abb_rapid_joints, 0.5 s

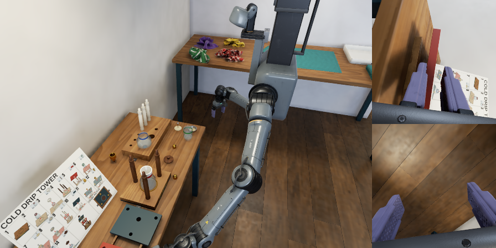R joints -6 -11 38 107 -38 -98 34, 330 -380 611, 0 0 -100, 58 82 0, 94. L joints -8 66 -25 42 29 3 -4, 389 918 769, 75 63 -19, 24 0 97, 23. Torso joints 307. Base. Camera 81 1206 1763, 25 -74 -62, -95 -31 -1
T_ROB_R: MoveAbsJ [-5.9,-10.8,37.8,107.0,-38.3,-97.5,34.5], vmax, fine, tool0;
T_ROB_R: g_MoveTo 94.0;
T_ROB_L: MoveAbsJ [-7.8,66.2,-24.6,42.1,29.0,3.1,-3.5], vmax, fine, tool0;
T_ROB_L: g_MoveTo 23.4;
Set_torso [306.7];
Set_base [0.0,0.0,0.0];

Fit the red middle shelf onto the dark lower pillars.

T_ROB_L: MoveAbsJ [-7.9,66.3,-24.6,42.3,29.1,3.0,-3.5], vmax, fine, tool0;
T_ROB_L: g_MoveTo 0.0;
Set_base [0.0,-0.1,0.0];
